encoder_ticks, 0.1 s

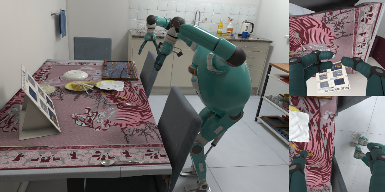R joints 129 76 -78 109 -67 97 48, 457 -194 287, 1 0 -100, -97 -26 -1, 126, tips 0 -75 146, 12 74 147, -12 74 147. L joints 110 115 -59 106 -74 92 107, 448 457 348, 34 0 -94, 8 100 3, 16, tips 0 17 129, 12 -16 130, -12 -16 130. Torso joints 398. Base. Camera 549 1625 690, -4 -92 -38, -100 2 6
3511,2908,1165,3285,1291,3148,2596,126,0,-75,146,12,74,147,-12,74,147,3295,3356,1379,3252,1210,3093,3267,16,0,17,129,12,-16,130,-12,-16,130,398,0,0,2048

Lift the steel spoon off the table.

3508,2908,1164,3280,1290,3147,2589,126,0,-75,146,12,74,147,-12,74,147,3295,3349,1379,3249,1207,3095,3271,16,0,17,129,12,-16,130,-12,-16,130,398,3,-2,2051
